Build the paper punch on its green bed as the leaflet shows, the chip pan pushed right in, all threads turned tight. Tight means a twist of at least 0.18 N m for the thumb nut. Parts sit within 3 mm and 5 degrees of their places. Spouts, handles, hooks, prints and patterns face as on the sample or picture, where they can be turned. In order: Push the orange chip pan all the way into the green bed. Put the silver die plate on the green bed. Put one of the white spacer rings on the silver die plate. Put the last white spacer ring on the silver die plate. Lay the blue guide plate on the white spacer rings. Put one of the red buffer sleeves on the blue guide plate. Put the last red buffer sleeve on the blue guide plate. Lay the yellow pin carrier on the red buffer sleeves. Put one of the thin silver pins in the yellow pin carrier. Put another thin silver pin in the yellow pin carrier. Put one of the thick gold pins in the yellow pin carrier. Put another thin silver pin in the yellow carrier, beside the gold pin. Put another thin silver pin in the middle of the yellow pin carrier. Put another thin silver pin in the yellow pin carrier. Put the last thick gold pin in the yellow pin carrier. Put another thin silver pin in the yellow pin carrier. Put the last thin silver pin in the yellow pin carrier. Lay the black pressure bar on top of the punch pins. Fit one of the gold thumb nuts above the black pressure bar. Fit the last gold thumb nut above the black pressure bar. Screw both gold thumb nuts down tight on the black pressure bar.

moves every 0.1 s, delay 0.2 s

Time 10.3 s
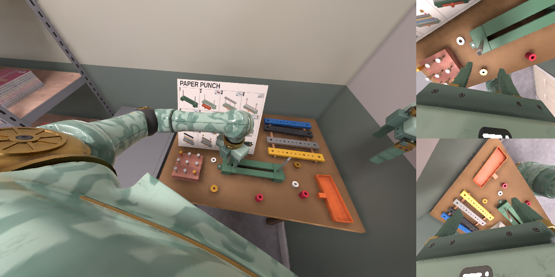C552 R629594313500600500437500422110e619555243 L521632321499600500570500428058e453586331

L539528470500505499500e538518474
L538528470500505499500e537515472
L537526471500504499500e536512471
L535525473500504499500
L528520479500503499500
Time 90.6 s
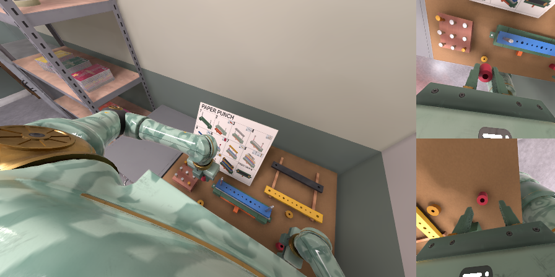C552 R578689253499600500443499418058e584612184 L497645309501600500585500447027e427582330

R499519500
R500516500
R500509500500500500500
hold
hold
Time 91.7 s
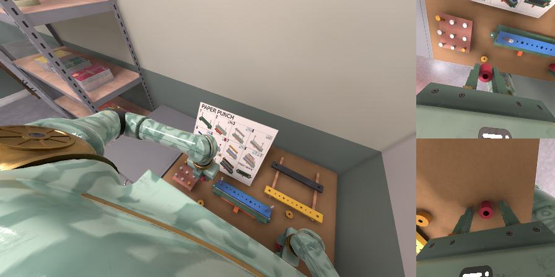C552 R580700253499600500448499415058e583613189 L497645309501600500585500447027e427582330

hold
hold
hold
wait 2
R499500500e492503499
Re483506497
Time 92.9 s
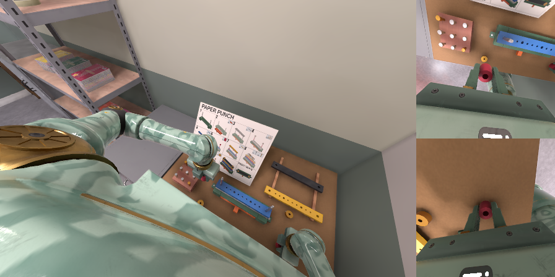C552 R580700253499600500448499415026e575616188 L497644309501600500585500447027e427582330

R501488501
R501475503
R498463509e497500498
R494457516
R491453522
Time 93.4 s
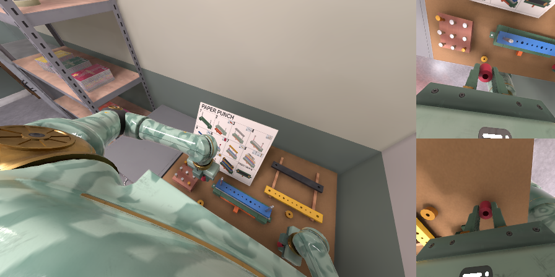C552 R580693254499600500448500415026e575616186 L497644309500600500585500447027e427582330

R490453525
R489453526
R489453527
R489453527
R489455528e472505540
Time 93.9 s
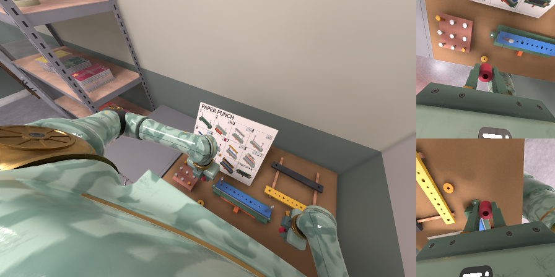C552 R576671265499600500448500415026e571618193 L497645309500600500585500447027e427582330

R487465531
R486478533
R489495527
R493506519
R497508509
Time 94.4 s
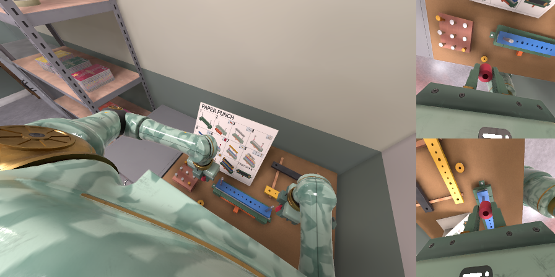C552 R569652282499600500448499415026e559620213 L497645309501600500585500447027e428582330

hold
hold
hold
hold
hold
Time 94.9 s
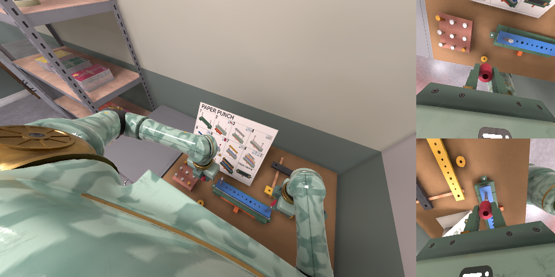C552 R568654285499600500448499415026e560619217 L497645309500600500585500447027e427582330

R500503499
R499506498
R499507499501499500500
R499507499
R500506500
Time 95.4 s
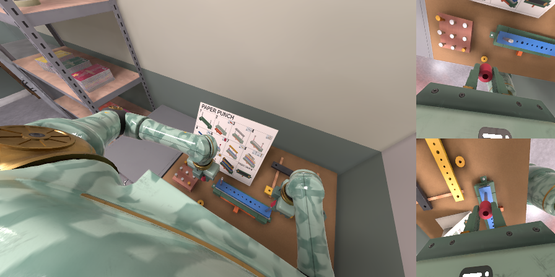C552 R568655285499600500448499415026e561619216 L497645309501600500585500447027e427582330

R500506500
hold
hold
hold
R500511499
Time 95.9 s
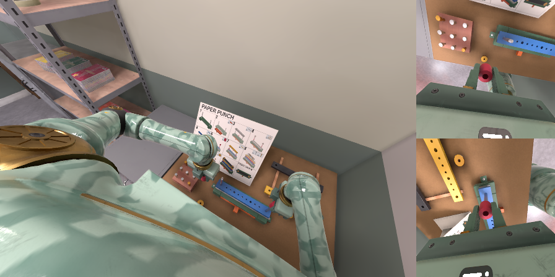C552 R567659285499600500448500414026e564619214 L497645309501600500585500447027e427582330

R500524499500501500500
R501533500
R500534500
R500531500500500500500
R500526500
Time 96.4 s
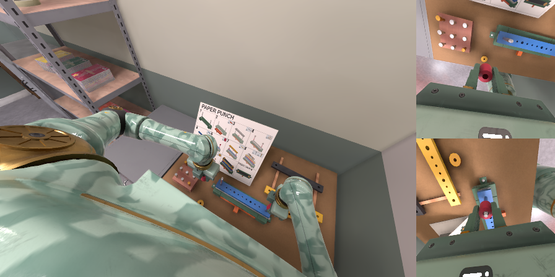C552 R567667285499600500448500415026e567619213 L497645309501600500585500447027e427582330

R500518500
R501512499
R500506500
hold
hold
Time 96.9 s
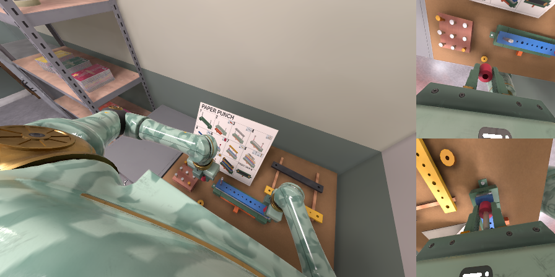C552 R567680285499600500448499415025e570618213 L497645309501600500585500447027e427582330

hold
R500501500500500500517
R500500499
hold
hold
R499499500
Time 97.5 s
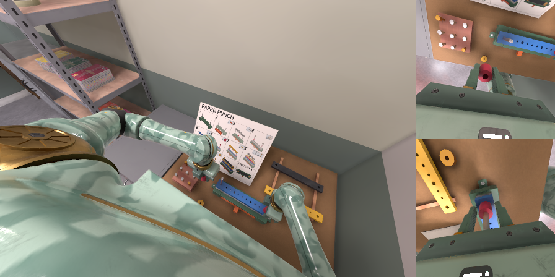C552 R567680285499600500448499415042e570618213 L497645309501600500585500447027e427582330

hold
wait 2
R500490500 L508504502
R500479500 L517508504
R500467500 L526512507
R501459499 L532515509500499500500
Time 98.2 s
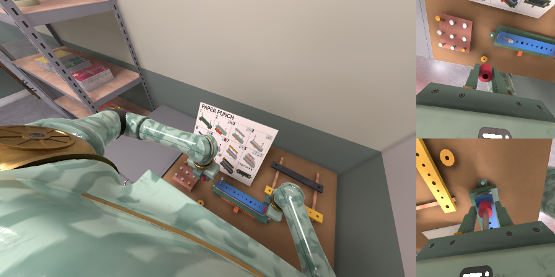C552 R567678285499600500448500415042e569618213 L498645310500600500585500447027e429583330

R502454499 L534516510
R504456497499501500500 L531515509500499500500
R514472491499505500500 L524512507
R523492486499509500500 L517508505
R526513484500510500500 L509503502
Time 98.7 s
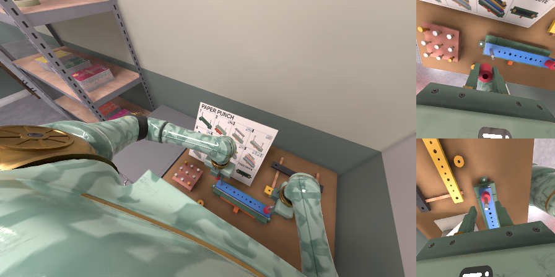C552 R568660285499600500448500415042e564619214 L512652314500600500585500448027e443588329

R523525486500509500500
R517524489500507500500
R511516493500505500500
R505508497
hold
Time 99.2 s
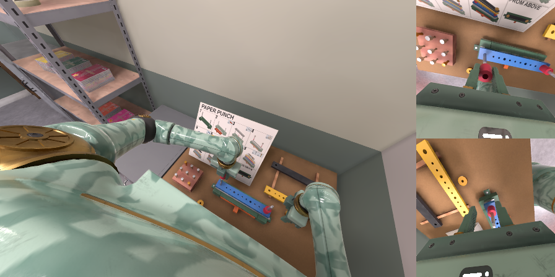C552 R579662278499600500436499423042e569619208 L518655316500600500586500448027e447590329

hold
R500499499
hold
L499504500
L499507500
L499508499
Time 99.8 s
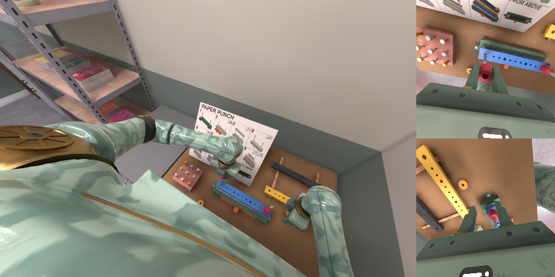C552 R581665277499600500433499425042e570619206 L518655316500600500586500448027e447590329

L499507499
L499506499
L500505500
hold
L500501500
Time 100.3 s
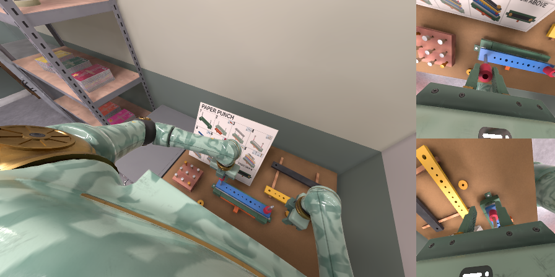C552 R581665277499600500434499425042e570619206 L517659315500600500586500448027e447591328

hold
hold
L500511500
L500524500500500501500
L500532500
L500534499
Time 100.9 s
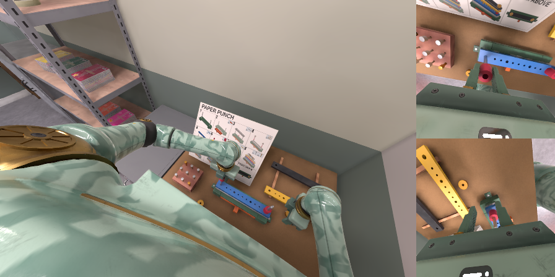C552 R581665277499600500433499425042e570619206 L517663316499600499586500448027e447592327

L500532499
L500526500
L500518500
L500512500
L500506499
